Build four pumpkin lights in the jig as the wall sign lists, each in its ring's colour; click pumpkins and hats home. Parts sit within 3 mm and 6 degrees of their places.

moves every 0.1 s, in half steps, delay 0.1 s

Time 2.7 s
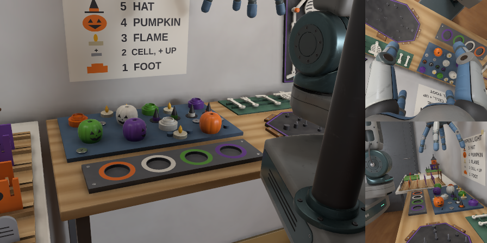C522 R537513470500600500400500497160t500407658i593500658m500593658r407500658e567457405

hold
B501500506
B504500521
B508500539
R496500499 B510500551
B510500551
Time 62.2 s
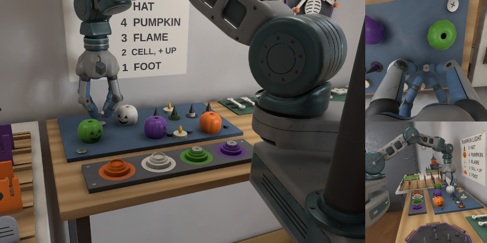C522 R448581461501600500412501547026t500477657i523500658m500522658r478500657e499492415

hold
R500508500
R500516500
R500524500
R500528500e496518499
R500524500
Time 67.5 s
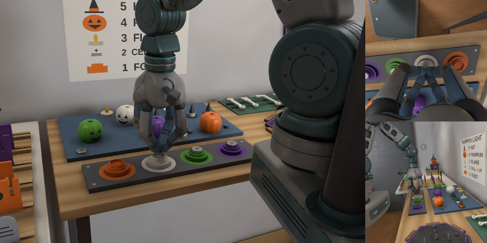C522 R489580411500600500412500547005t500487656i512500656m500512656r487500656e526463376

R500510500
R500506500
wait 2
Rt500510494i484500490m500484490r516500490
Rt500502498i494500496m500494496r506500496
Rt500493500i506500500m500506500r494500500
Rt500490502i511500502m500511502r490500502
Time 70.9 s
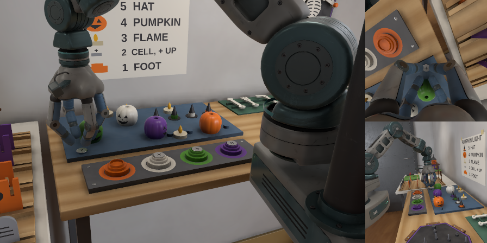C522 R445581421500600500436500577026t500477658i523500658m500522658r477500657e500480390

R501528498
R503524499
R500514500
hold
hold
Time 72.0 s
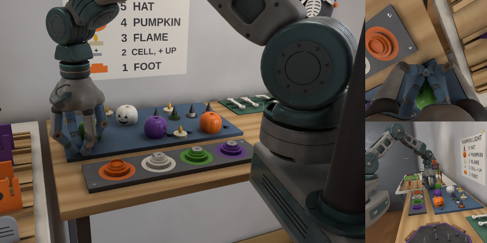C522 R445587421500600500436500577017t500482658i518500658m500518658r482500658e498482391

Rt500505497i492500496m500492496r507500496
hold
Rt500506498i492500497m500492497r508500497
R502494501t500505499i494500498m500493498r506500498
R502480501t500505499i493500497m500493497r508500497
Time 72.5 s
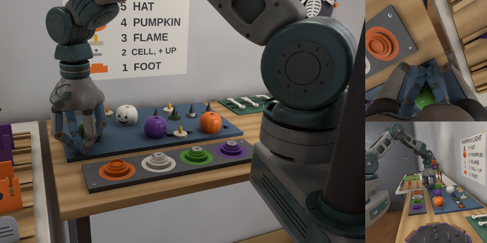C522 R445587421500600500436500577006t500487656i512500656m500512656r487500655e498482391

R505462496t500505497i491500495m500491495r509500496
R512446489t500506497i490500495m500490495r510500495e524476478
R531452475t500507496i489500494m500489494r511500494
R556472455i488500493m500488493r512500493
R576492442t500508495i487500492m500487492r513500492
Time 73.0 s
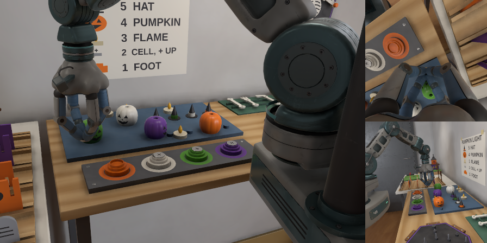C522 R450577417500600500436500577005t500487656i512500656m500512656r487500656e503477387

R583498435t500509495i486500492m500486492r514500492e556452455
R575500441t500510495i485500491m500484491r515500491e550458464
R556500458t500510494i483500490m500483490r517500490e538470475
R534500474e523482487
R515500488t500512493i481500488m500481488r519500489
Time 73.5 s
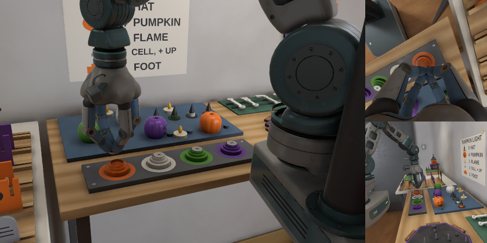C522 R466576404499600500436499577005t500487656i512500656m500512656r487500656e516466376

R505502496
R501506498
R500506500
hold
hold
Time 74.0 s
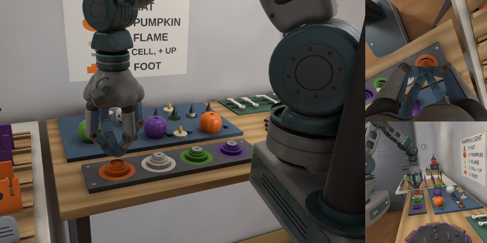C522 R468577402500600500436500577005t500487656i512500656m500512656r487500656e517465376

hold
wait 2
R500508500
R500516500
R500518500
R500518500
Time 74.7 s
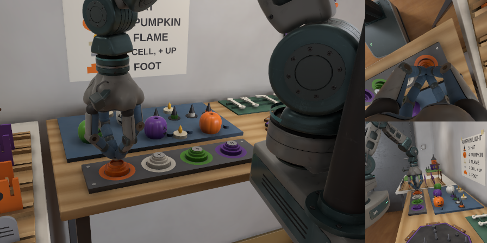C522 R468579402500600500436500577005t500487656i512500656m500512656r487500656e516466376

R500516500
R500512500
hold
hold
hold
Ri482500489r518500489
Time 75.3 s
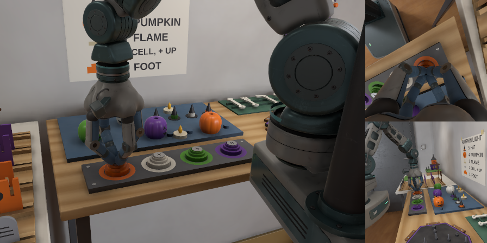C522 R468582402500600500436500577005t500487656i512500656m500512656r487500656e514467377

Rt500507496i488500493m500488493r512500493
Rt500497499i500500498m500500498r500500498
Rt500491501i509500501m500509501r491500501
Rt500489502i511500502m500511502r489500502
Rt500492503
R500498500t500497501m500505501r495500501
R500486500i502500500
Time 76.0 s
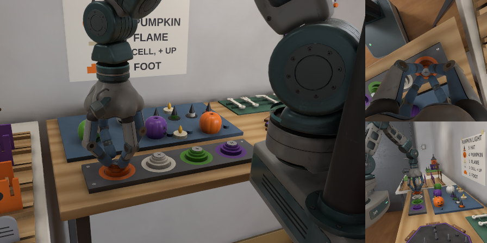C522 R468582402500600500436500577024t500478657i521500657m500521657r479500657e514467377

R500470500
R501452503
R500444507500498500500
R497460529500496500500
R494482553500492500500
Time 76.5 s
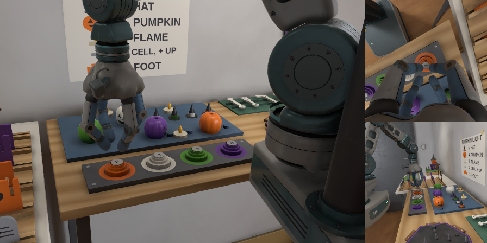C522 R468572403500600500435500576026t500477657i523500657m500522657r477500657e518464375

R491496583500488500500
R489500600500484500500
R489500610500484500500
R488500612500484500500
R488500612500484500500
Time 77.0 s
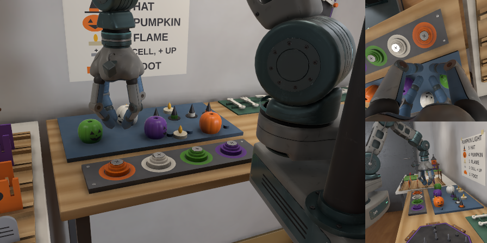C522 R466571427500600500427500568026t500477657i523500657m500522657r477500657e515466388

R488500612500484500500e479530572
R488500612500484500500e480534571
R489500610502484501500
R488500612502484501500
R488500612502484501500
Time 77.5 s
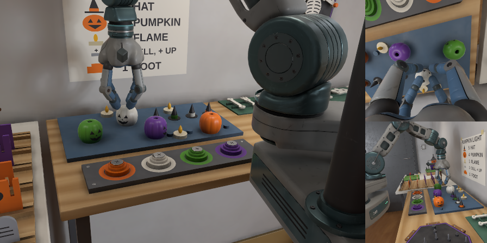C522 R464571456500600500417500556026t500477657i523500657m500522657r477500657e510474408

R489500608500484500500
R489504596500484500500
R492516574501488503500
R494526549501492503500
R497526522
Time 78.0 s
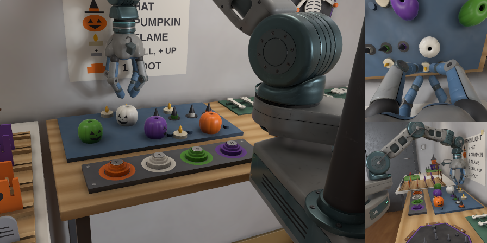C522 R462573480500600499411501545026t500478657i523500657m500523657r477500657e508486428

R499520509
hold
R500502500
hold
hold
R500508500
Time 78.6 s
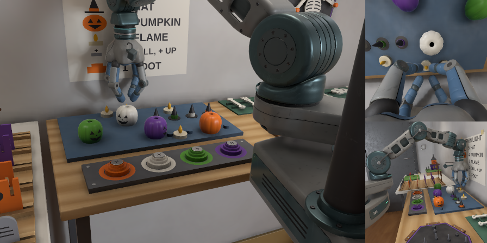C522 R462577482500600500410500544026t500477657i523500657m500523657r477500657e507489431

R500518500
R500530500
R500534500
R502528501
R503516499
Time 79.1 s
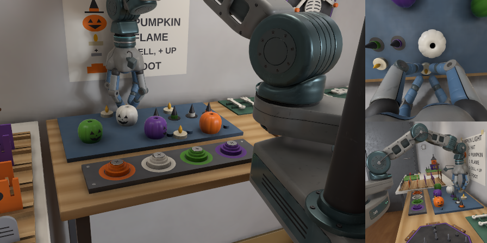C522 R462583482500600500410500544026t500477657i523500657m500523657r477500657e506491432

R500506500
hold
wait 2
Rt500505500i496500500m500495500r504500500
hold
Rt500505500m500495500
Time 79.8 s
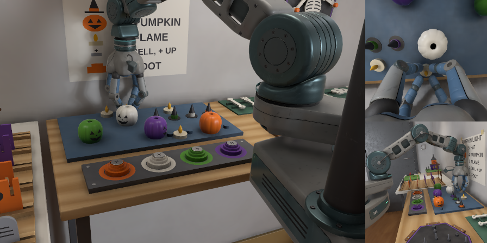C522 R462584482500600500410500544025t500478657i522500657m500522657r477500657e506492433

Rt500505500i496500500m500495500r504500500
Rt500505500i496500500m500495500r504500500
Rt500505500i496500500m500495500r504500500
Rt500505500i496500500m500495500r504500500
Rt500505500i496500500m500495500r504500500
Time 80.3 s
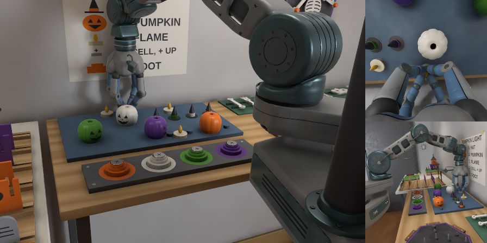C522 R462584482500600500410500544009t500486658i516500657m500514658r483500657e506492433

Rt500500499i496500501m500500499r504500501
Rt500499499i496500500m500500499r504500500
Ri497500500r505500500
Rt500504499i496500498m500494498r504500498
Rt500509496i489500494m500487494r510500494
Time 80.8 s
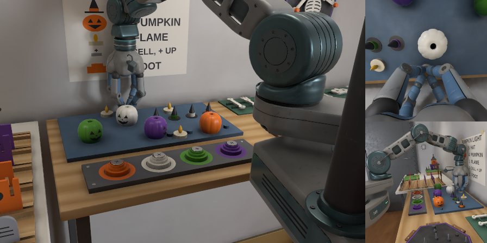C522 R462584482500600500410500544008t500487657i513500658m500514658r487500658e506492433

Rt500513494i483500490m500481490r517500490
Rt500513493i481500489m500481489r518500489
Ri482500489m500481489
R500498500t500511494
R500484500
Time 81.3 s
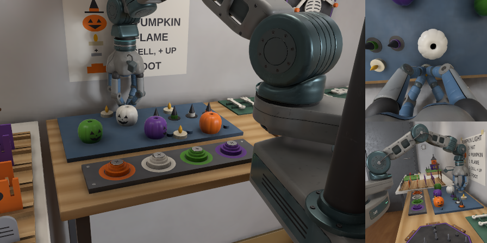C522 R462584482500600500410500544003t500490657i512500657m500512657r489500657e506492433

R503468499
R509448494e510476481
R522438485
R544450466
R566472450
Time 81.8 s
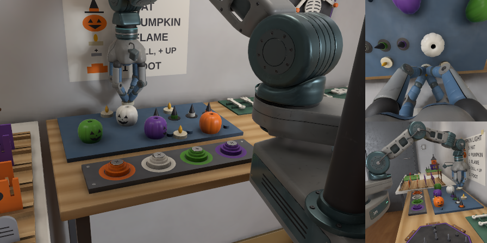C522 R463575481500600500410500544003t500490657i511500657m500512657r489500657e508487429

R583490440
R587496433
R590500432
R592500434
R592500434
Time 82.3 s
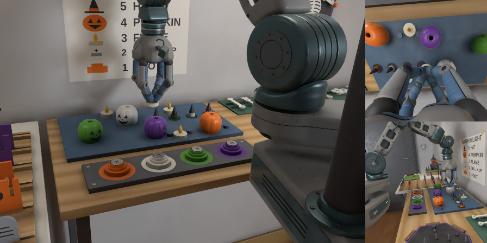C522 R484571465499600500410499544003t500490657i511500657m500512657r489500657e520470414

R590500432
R591500431
R591500431
R590500432
R589500434
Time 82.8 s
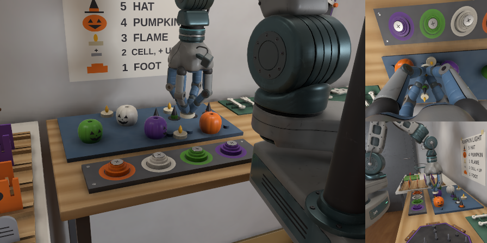C522 R505571449499600500410499544003t500490657i511500657m500512657r489500657e533460396

R588500436i483500490r516500490e531488427
R583500440e521494428
R564500451e514498442
R544500469
R524504485
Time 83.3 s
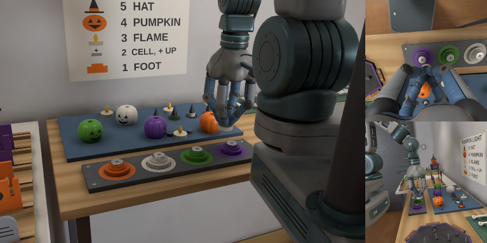C522 R528571430499600500410499544003t500490657i511500657m500512657r489500657e541458378

R509508494
R503514499
R499516502t500512493m500480488r516501491
R499510502
hold
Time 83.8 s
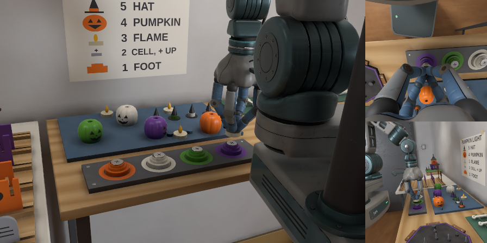C522 R531574428500600500410500544003t500490657i511500657m500512657r489500657e541458378

hold
hold
hold
R500510500
R500520500e494508513
R502524501e494510513
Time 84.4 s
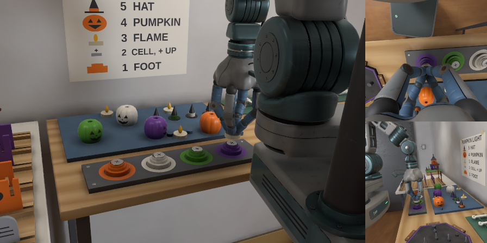C522 R531575428500600500410500544003t500490657i511500657m500512657r489500657e541458379

R501524498
R502522501
R500518500
R500510500i484501491m499480488r515501492
hold
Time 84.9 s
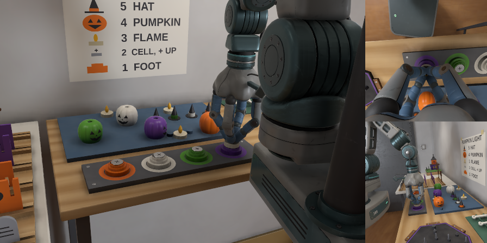C522 R531580428500600500410500544003t500490657i511500657m500512657r489500657e539460383

R500502500
Re502504489
R501500498
hold
hold
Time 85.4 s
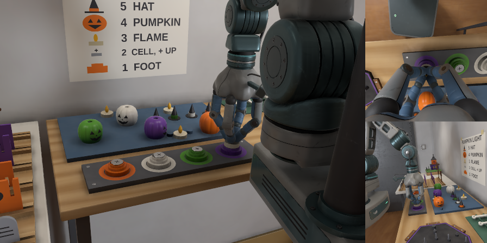C522 R531580428500600500410500544003t500490657i511500657m500512657r489500657e540460383

hold
Rt500509495i488501493m499484491r512501493
Rt500503498i496500498m500495497r504500498
Rt500499500i501500500m500501500r499500500
Rt500497500i503500500m500503500r497500500
Rt500495500i505500500m500505500r495500500
Rt500492500i507500500m500507500r493500500
Rm500505500
Rt500496501i503500500
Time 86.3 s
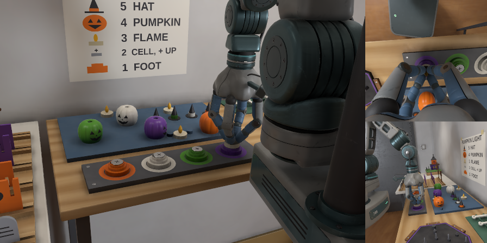C522 R531580428500600500410500544014t500484657i516500657m500517657r484500657e540460383

R499498502r499500500
R499484502
R500468500
R500458500
R496458507
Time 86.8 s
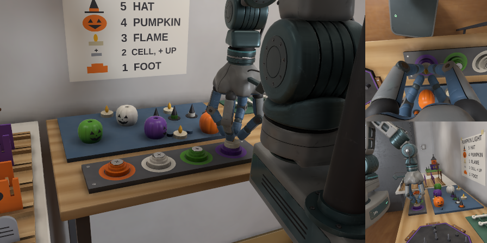C522 R531577428500600500410500544021t500480658i519500658m500520658r480500658e540459380

R482472527
R468488548
R454498573
R442500588
R437502595e467528579
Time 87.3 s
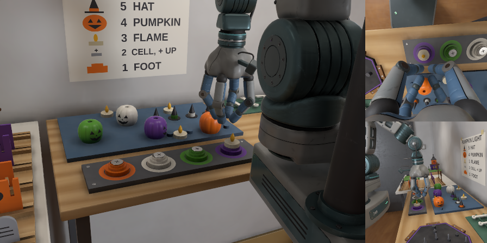C522 R525571438500600500410500544021t500480658i519500658m500520658r480500658e538460384

R437502595
R436500594
R436500597
R436500597
R437500595
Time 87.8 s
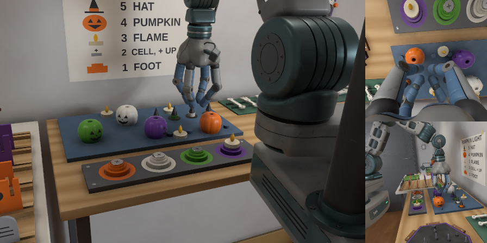C522 R509571463501600499410501544021t500480658i519500658m500520658r480500658e530468406

R439500592
R444504585
R457514565e476546554
R471526543
R486526522
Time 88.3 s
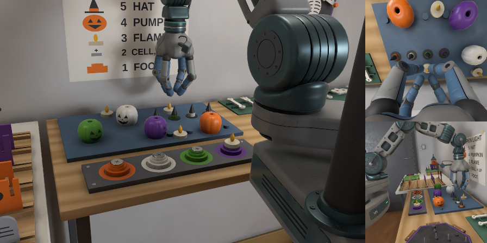C522 R495572484501600499410501544021t500480658i519500658m500520658r480500658e522479426

R496520509
R502510501
R501504498
hold
hold
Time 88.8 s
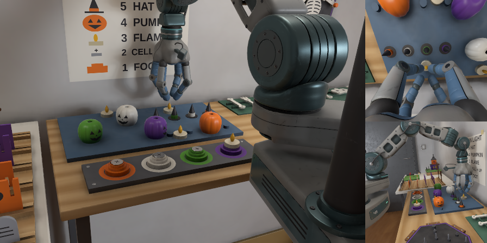C522 R493577489500600500410500544021t500480658i519500658m500520658r480500658e521483429

hold
R500508500
R500518500
R500528500
R500534500
R500528500
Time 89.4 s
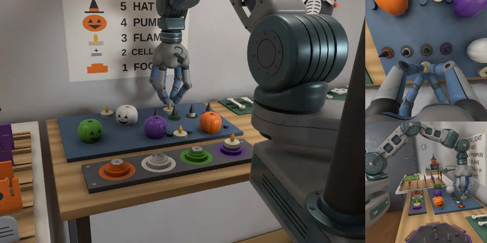C522 R493580489500600500410500544021t500480658i519500658m500520658r480500658e520484430

R500516500
hold
R501502498
hold
hold
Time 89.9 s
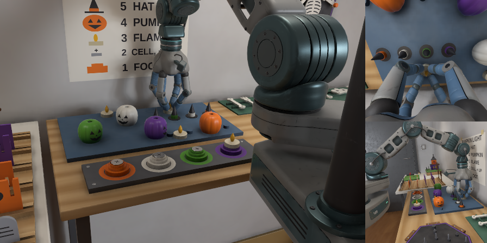C522 R493584489500600500410500544021t500480658i519500658m500520658r480500658e520486431

hold
Rt500506500i495500500m500495500r505500500
hold
Rt500506500i495500500m500495500r505500500
Rt500506500i495500500m500495500r505500500
Rt500506500i495500500m500495500r505500500
Rt500506500i495500500m500495500r505500500
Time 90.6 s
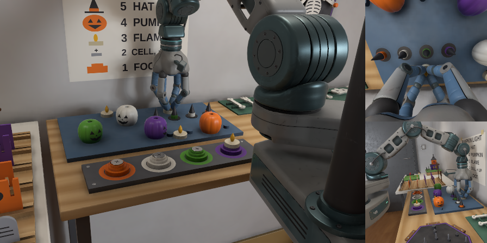C522 R493584489500600500410500544009t500487658i514500658m500515658r486500658e520486431

Rt500502499i498500499m500498499r502500499
Rt500506496i492500495m500491495r509500495
Rt500511493i485500491m500484491r515500491
Rt500514492i481500489m500480488r519500488
Ri482500490r518500489
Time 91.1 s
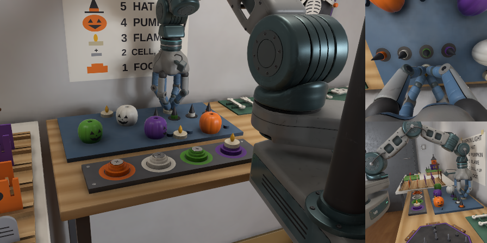C522 R493584489500600500410500544004t500489658i512500657m500513658r488500658e520486431

Rt500512493i483500490
R502492501
R502478501
R500458500
R499438497
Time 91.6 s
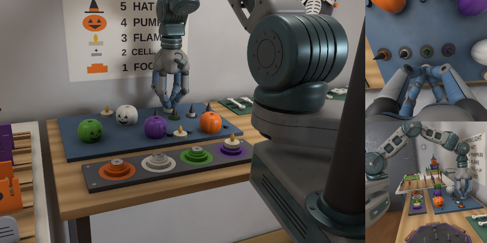C522 R493582489500600500410500544003t500490657i511500657m500513658r489500657e520485430

R504440483
R512462460
R519484431
R526494407
R529498394e518462411
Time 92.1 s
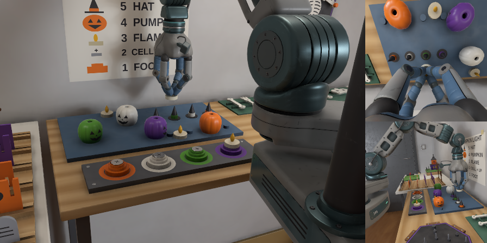C522 R495571481500600500410500544003t500490657i511500657m500513658r489500657e523476421

R531500391
R531500391
R531500391
R531498391
R529498390
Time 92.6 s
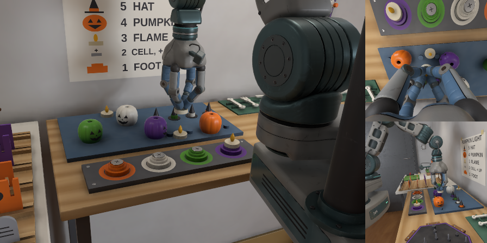C522 R501571455499600500410499544003t500490657i511500657m500513658r489500657e528466398

R530500393
R529500394
R526500409
R520500434
R512502460
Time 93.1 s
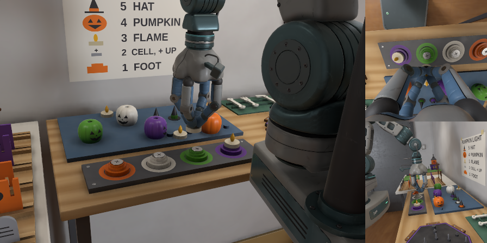C522 R509571425499600501410499544003t500490657i511500657m500513658r489500657e536460376

R504506483
R501510496
R500514500
R500514500
hold
